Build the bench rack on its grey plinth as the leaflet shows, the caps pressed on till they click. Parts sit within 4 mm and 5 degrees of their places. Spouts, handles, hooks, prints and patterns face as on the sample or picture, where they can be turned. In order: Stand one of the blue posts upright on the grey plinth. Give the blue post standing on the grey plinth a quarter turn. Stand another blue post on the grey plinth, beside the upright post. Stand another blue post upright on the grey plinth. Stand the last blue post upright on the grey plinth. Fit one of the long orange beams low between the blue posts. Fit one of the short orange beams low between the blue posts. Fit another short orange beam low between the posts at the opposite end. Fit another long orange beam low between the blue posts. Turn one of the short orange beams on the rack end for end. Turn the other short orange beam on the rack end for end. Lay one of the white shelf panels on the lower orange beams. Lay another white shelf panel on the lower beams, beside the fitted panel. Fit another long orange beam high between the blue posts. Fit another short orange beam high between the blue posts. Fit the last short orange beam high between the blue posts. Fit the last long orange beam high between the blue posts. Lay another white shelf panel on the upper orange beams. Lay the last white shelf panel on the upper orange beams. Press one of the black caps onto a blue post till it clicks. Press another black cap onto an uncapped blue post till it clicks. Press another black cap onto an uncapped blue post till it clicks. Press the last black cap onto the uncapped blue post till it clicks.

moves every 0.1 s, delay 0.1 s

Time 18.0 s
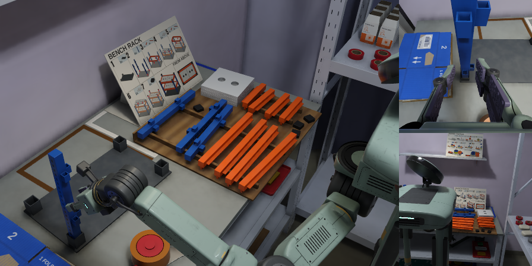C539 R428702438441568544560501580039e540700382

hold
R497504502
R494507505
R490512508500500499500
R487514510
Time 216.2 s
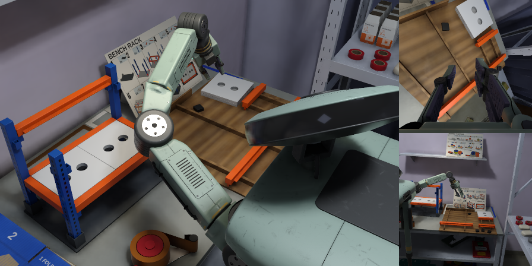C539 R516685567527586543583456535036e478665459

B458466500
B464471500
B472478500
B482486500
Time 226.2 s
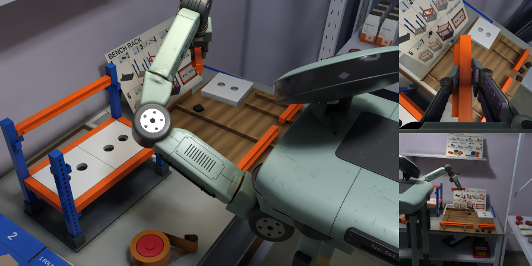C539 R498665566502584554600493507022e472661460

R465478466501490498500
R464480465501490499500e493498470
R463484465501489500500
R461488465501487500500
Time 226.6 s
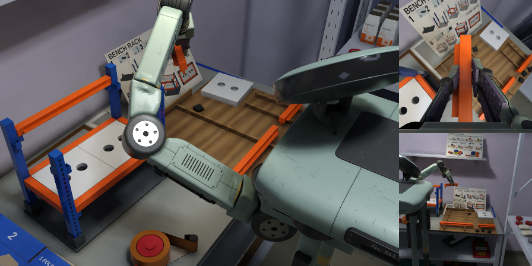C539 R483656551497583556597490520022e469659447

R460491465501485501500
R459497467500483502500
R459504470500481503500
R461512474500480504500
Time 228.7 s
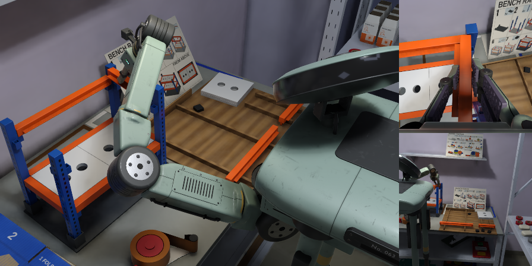C539 R449667528457579544572501569022e467660421

R502500508500498500500
R503499507500495500500e500499511
R504500506501493500500e499501514
R504503505500492500500e498503513
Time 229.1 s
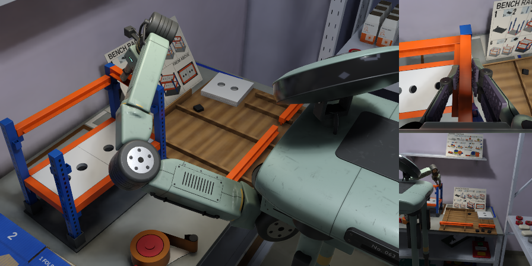C539 R450667532455579542569500572022e467659425

R505506504500493501500e498503511
R504509503500494501500e499503508
R503511501500495500500
R502512501
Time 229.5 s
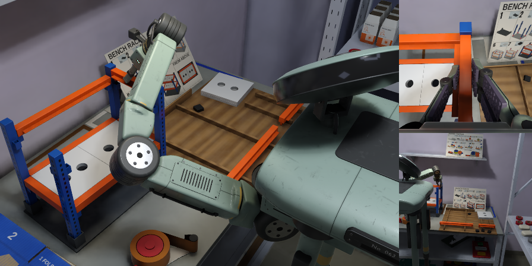C539 R452670533451579537561501579022e466660430

R501511500
R500511500
R500509500
R500506500
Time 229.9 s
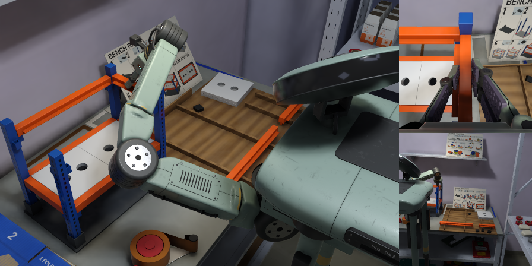C539 R452675534451579537560501580022e465662430

hold
hold
hold
R500502500499500500515
hold
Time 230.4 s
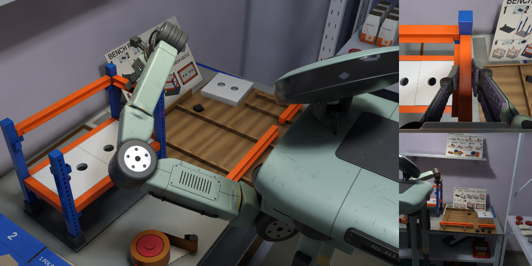C539 R452676534451579537560500580022e465663429

hold
R500500500
hold
hold
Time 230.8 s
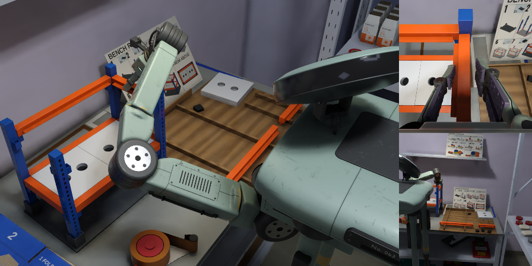C539 R452676534451579536560501580037e465663430

R500496500
R500491500
R504485503500501500500
R510481507499504500500
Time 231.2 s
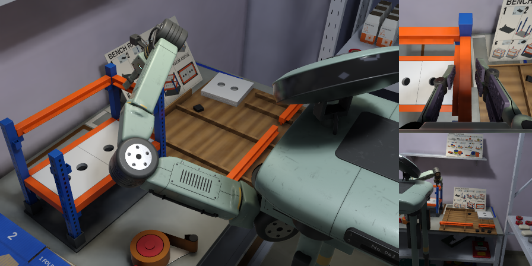C539 R452674534451579536560501580037e466662430

R523485514498508500500
R537495521497512501500
R546504526495515501500
R549508528494516500500
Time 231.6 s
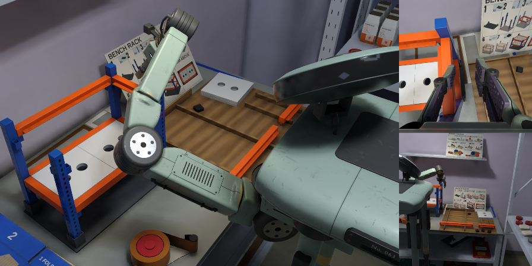C539 R464669541455580540571504571037e468658436

R550510527495516499500
R549512526495516499500e505503532
R548515524494515499500
R549518524494515499500
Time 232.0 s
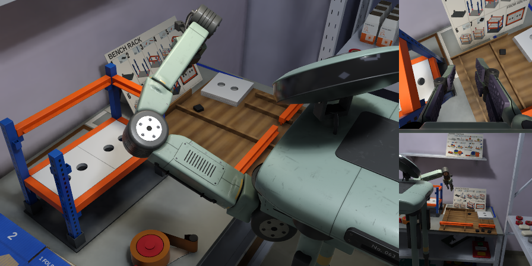C539 R485674552466584542585509551037e470657449

R548519523494515499500
R547519522494515498500
R547521521494515498500
R548522521494515498500
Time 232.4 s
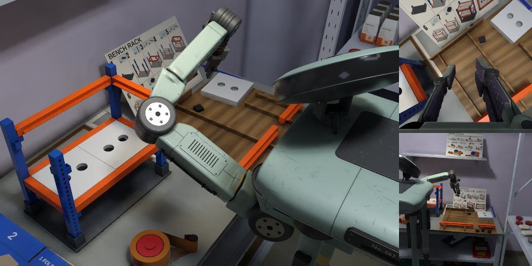C539 R506682562476588540595511530037e475658463

R548522520494515498500
R547523519495515498500e516513534
R547524519495515499500e518515534
R546524519495514499500
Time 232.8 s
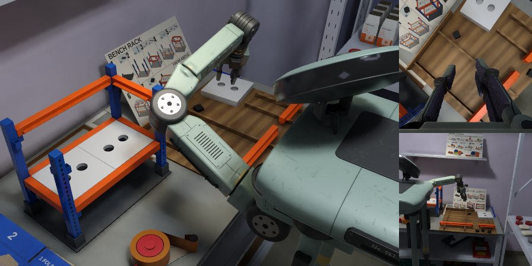C539 R525691570486592537599511510037e482662478

R547523519495514498500
R547523519496515498500
R548524519496515498500
R547524518496514498500
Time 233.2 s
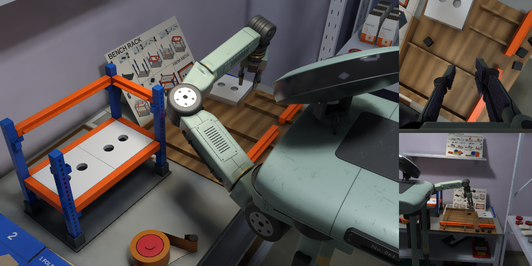C539 R547703579496595531598509485037e492667492

R547524518496514499500
R546524517496515499500
R546523516497514498500
R544523516497513498500
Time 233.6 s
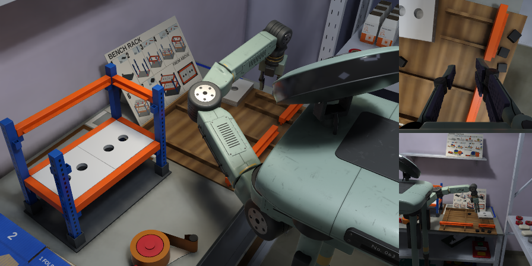C539 R568713587504597524593505464037e505673505

R541521515497513499500
R536519513498511499500
R528514510499509499500
R519510507499506499500
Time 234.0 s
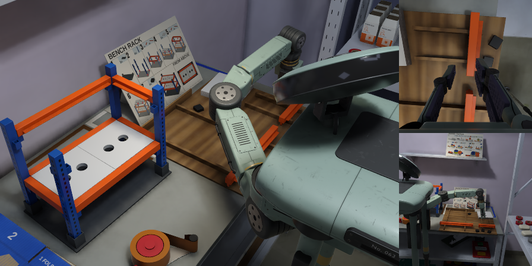C539 R585722593510598518585502448037e521679513

R511505504499503499500
hold
hold
R499500500501500500500
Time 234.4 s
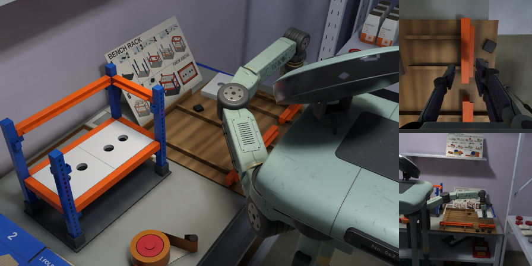C539 R589724595511598517583500444037e527681515

hold
hold
R500505500
R500512500
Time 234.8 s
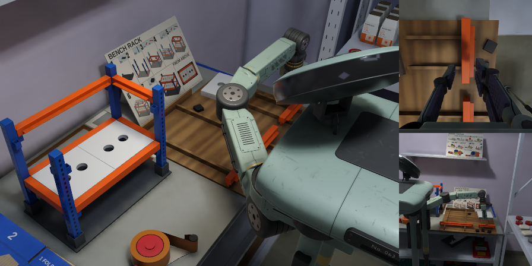C539 R589724595511598517583501444037e526681515

R500521500
R501528501
R501527501
R500524500
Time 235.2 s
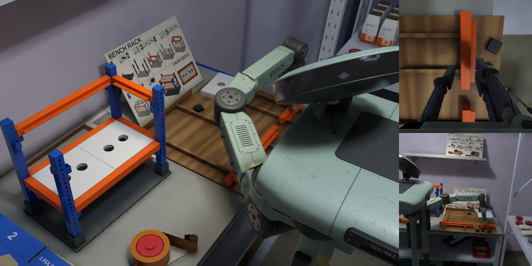C539 R589734595511598517583501444037e525685515

R500519500
R500513500
R500506500
R500502500
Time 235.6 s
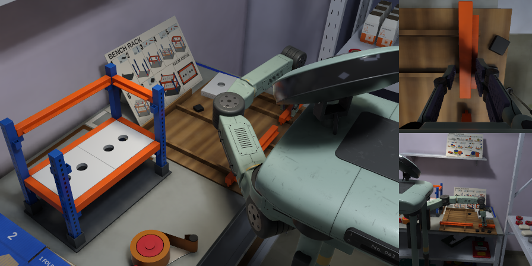C539 R589741595511598517583501444037e524689516

hold
R500500500500500500476
hold
hold
hold
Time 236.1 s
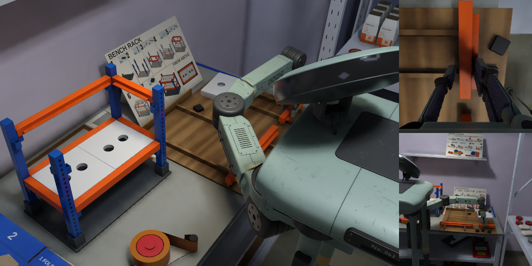C539 R589741595511598517583501444033e524689516

hold
hold
hold
hold
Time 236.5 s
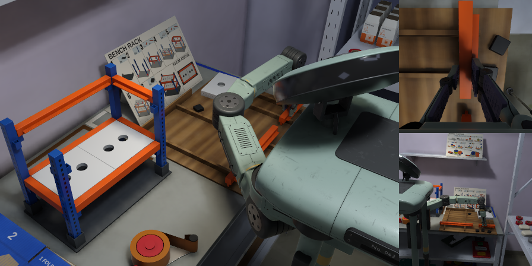C539 R589741595511598517583501444022e524689516

hold
hold
hold
hold
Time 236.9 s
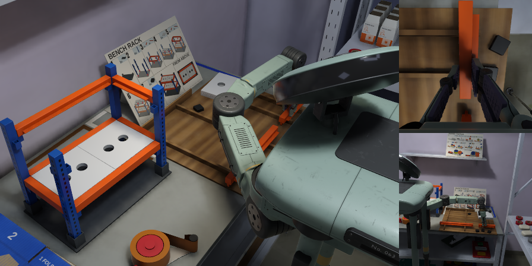C539 R589741595511598517583501444022e524689516

R500497500
R500492500
R500485500
R500478500
R500476500
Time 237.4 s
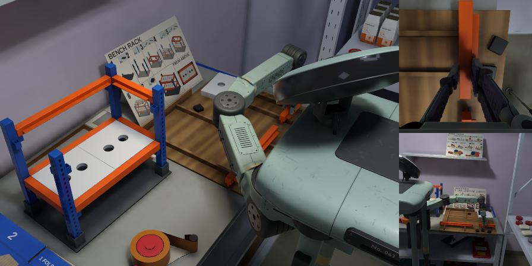C539 R589738595511598517583501444022e524688516

R500481500
R500489500
R500496500
hold
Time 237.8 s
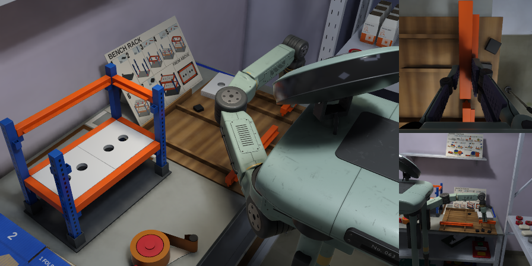C539 R589730595511598517583501444022e525684515

hold
R495496498501499500500
R489492497501498500500
R479486495501497500500
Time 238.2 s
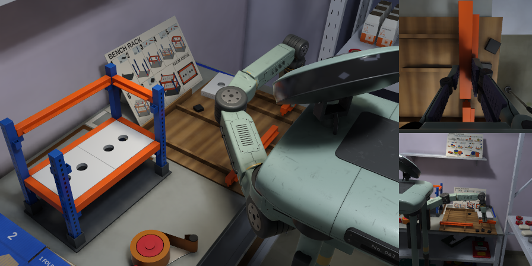C539 R588730595511598518583501444022e524683515

R470481492501495500500
R461475489501494500500e468490486
R456471488501493500500e466490483
R452469487501492500500
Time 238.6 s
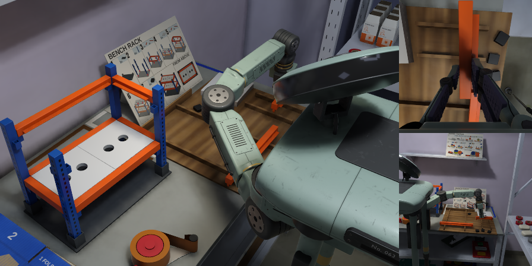C539 R576722591509597520587502450022e514680511

R451468486501491500500
R451469485501491500500
R451469485501491500500
R451470484501492500500
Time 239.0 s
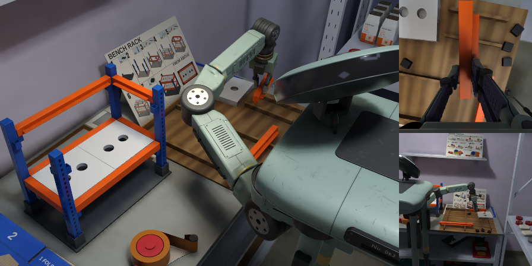C539 R555708585507597524592503461022e499674501

R452470483501492500500
R451470482501491500500
R451470481501490500500
R451471480501490500500
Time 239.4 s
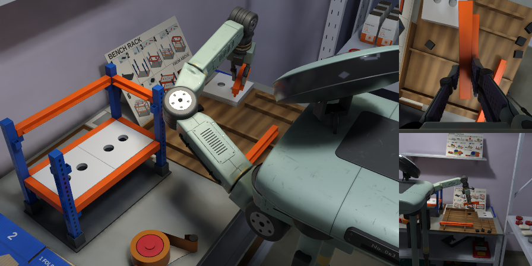C539 R537697579505596526596503472022e488668489

R452471479501491500500
R453473478501491500500
R452473478502490500500
R452473476502490500500e485495470
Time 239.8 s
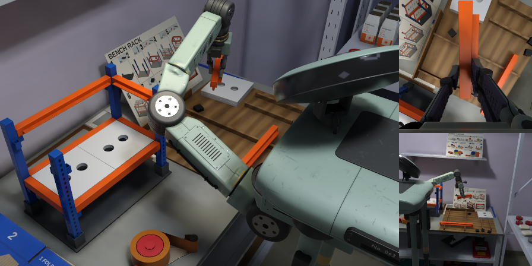C539 R513683569501596529599503487022e480663476

R452474475502490499500
R453476475502490499500
R453475473502490499500
R454476471503490499500
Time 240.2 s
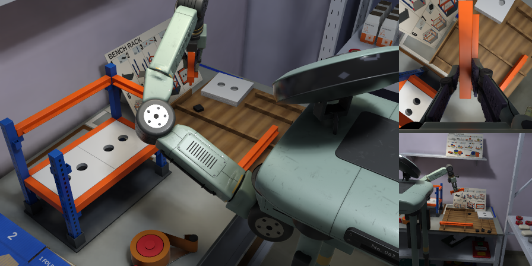C539 R493672558497595532600502503022e474660463

R454478471503489500500
R455479470503489500500
R456479468503490499500
R455480466503489499500
